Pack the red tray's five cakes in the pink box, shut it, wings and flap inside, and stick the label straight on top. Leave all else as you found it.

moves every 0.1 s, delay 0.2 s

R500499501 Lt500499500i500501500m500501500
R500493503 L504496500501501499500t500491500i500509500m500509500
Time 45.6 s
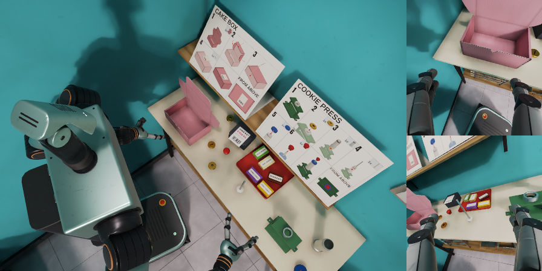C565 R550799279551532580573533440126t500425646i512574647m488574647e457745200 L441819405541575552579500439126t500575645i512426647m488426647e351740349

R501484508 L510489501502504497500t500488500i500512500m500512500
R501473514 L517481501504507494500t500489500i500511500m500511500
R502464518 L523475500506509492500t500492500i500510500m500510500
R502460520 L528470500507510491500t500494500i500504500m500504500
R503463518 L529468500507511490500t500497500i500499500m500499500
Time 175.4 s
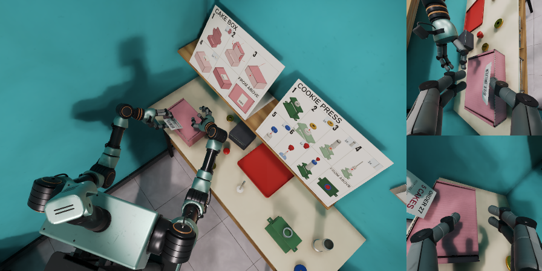C565 R504813423462553576570464561051t500465646i512533647m488533647e501797305 L467806411583556507452576457039t500535645i512478647m488480647e393800336

R505493491 L520505517i500505500m500506500
L520505517i500505500m500506500
L518505515i500505500m500506500
L517505513i500505500m500506500
L514505511i500505500m500506500
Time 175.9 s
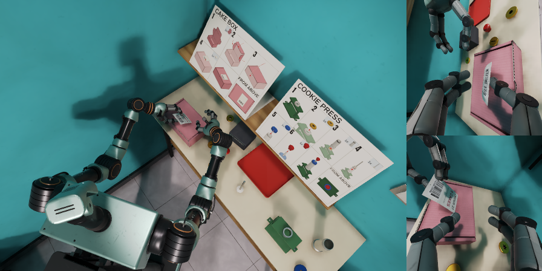C565 R509808416464553577572464559051t500465646i512533647m488533647e505799299 L478809422583556508452576456031t500535645i512485647m488488647e401792344

L511505509i500505500
L506503505i500505500
Li500503500m500502499
Lt500496500i500501499m500503499
Lt500493499i500503498m500506497
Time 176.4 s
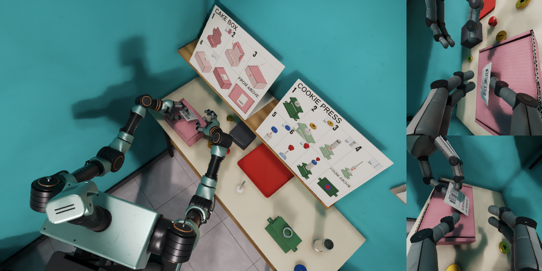C565 R509808416464553577572464559051t500465646i512533647m488533647e505799299 L485813428583556508452576456024t500535645i512492647m488495647e404785350

Lt500490498i500505497m500507497
hold
R499499499 Lt500493499i500505499m500506499
Lt500495499i500504499m500505499
Lt500496499i500504499
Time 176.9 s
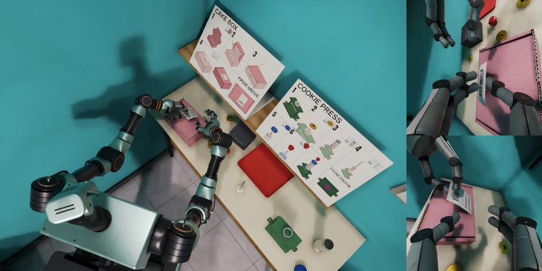C565 R509808416464553577572464559051t500465646i512533647m488533647e505799299 L485813428583556508453576456009t500526644i512498644m488502644e404785350

L499498498t500496499i500504499
Lt500497500
Li500503500
Lt500498500
Lt500497499
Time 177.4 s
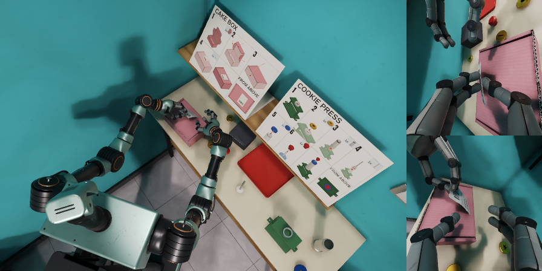C565 R509808416464553577572464559051t500465646i512533647m488533647e505799299 L485813428583556508453576456000t500520643i512503643m488506644e404785350

L499498499501501501500i500503499
L499498498503503503500m500502499
L498497498506505504500
L498497497508507506500
L498499496508508507500
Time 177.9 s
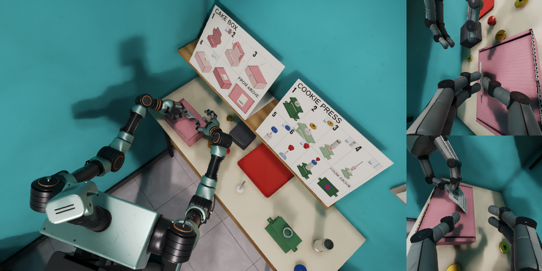C565 R509808416464553577572464559051t500465646i512533647m488533647e505799299 L485812427582557507450576459000t500520643i512504644m488506644e405785350

L496506496505507507500
L495513495502505506500
L494518495499502505500
L494520495497500505500
L494518495496500505500
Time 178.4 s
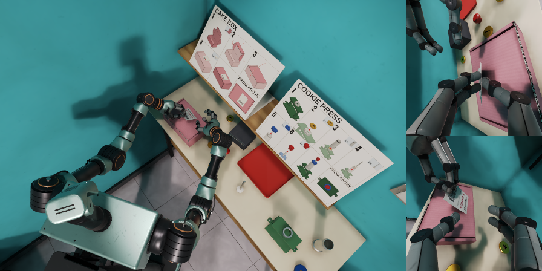C565 R509808416464553577572464559051t500465646i512533647m488533647e505799299 L483815426575566504437573473000t500520643i512504644m488506644e406783351

L495515496496500505500
L496513496496500505500
L497509497497500504500
L498504498
hold
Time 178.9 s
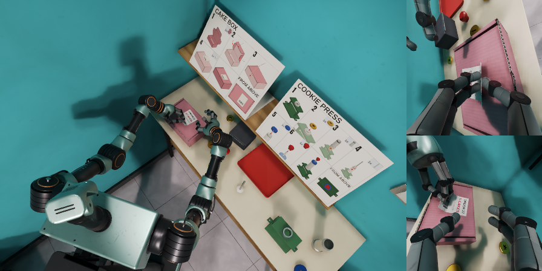C565 R509808416464553577572464559051t500465646i512533647m488533647e505799299 L481825424569572499431565468000t500520643i512504644m488506644e406782352

L499499498
hold
hold
hold
L499498498500497500500
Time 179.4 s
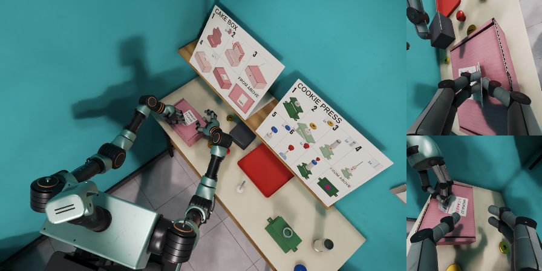C565 R509808416464553577572464559051t500465646i512533647m488533647e505799299 L481827423568574498430564468000t500520643i512504644m488506644e407781352

L499498498500495500500
L500499497500494500500
L500499497500494500500
L500498497500495500500
L499498498500496500500
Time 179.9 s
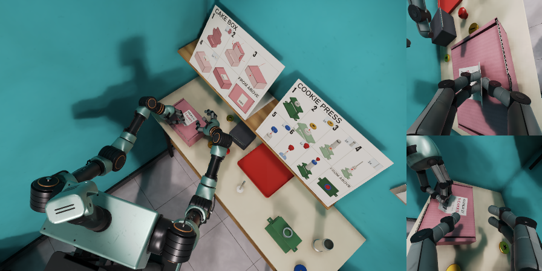C565 R509808416464553577572464559051t500465646i512533647m488533647e505799299 L481826423567574502432563463000t500520643i512504644m488506644e407784350

hold
hold
hold
R496503507
R492508516
